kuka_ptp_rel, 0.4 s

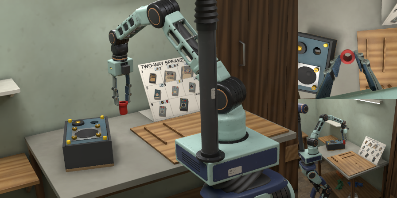R joints -27 37 -18 80 12 59 -3, 603 154 195, 8 1 -100, 18 -98 1, 46. Torso joints 354. Base. Camera -1165 812 796, 87 -39 -31, -43 -90 -7

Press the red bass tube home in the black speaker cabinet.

PTP_REL {A1 -4.55, A2 6.10, A3 3.37, A4 -13.69, A5 -1.77, A6 7.01, A7 1.49}
GRIP(33.8)
